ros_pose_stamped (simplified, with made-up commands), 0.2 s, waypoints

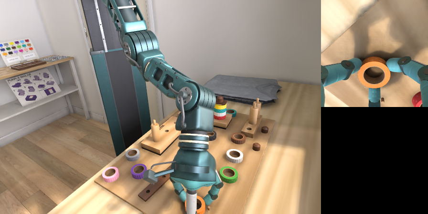R 610 63 24, 0 1 -100, -85 52 0, 41, tips 0 -29 152, 25 14 152, -25 15 152. Base. Camera 893 -65 436, -87 22 -45, 29 95 -10
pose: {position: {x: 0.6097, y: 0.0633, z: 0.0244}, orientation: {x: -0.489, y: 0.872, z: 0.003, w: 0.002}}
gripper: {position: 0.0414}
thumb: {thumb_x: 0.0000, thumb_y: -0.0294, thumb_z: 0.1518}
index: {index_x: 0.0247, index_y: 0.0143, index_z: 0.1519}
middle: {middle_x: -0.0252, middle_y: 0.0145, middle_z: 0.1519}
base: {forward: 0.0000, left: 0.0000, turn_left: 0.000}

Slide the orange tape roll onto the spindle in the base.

pose: {position: {x: 0.6097, y: 0.0634, z: 0.0245}, orientation: {x: -0.489, y: 0.872, z: 0.003, w: 0.002}}
gripper: {position: 0.0264}
thumb: {thumb_x: 0.0000, thumb_y: -0.0217, thumb_z: 0.1494}
index: {index_x: 0.0151, index_y: 0.0088, index_z: 0.1486}
middle: {middle_x: -0.0154, middle_y: 0.0090, middle_z: 0.1486}
